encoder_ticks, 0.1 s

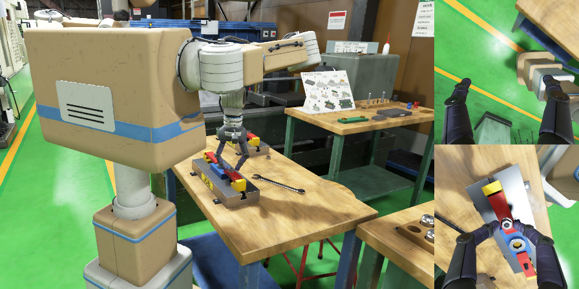R joints 98 23 -113 130 -70 -7 74, 269 -185 98, 0 0 -100, -51 86 0, 23, tips 0 -20 146, 0 19 146. L joints 129 61 -122 118 -84 17 -127, 325 400 220, 0 0 -100, 0 -100 0, 126, tips 0 75 146, 0 -74 147. Torso joints 584. Base. Camera -553 -601 520, 81 47 -35, 50 -86 1
3164,2310,766,3523,1249,1969,2885,23,0,-20,146,0,19,146,3511,2740,662,3387,1093,2237,600,126,0,75,146,0,-74,147,584,0,0,2048

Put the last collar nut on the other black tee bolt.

3164,2309,767,3521,1248,1970,2887,14,0,-15,146,0,15,147,3511,2740,662,3387,1093,2237,600,126,0,75,146,0,-74,147,584,0,0,2048
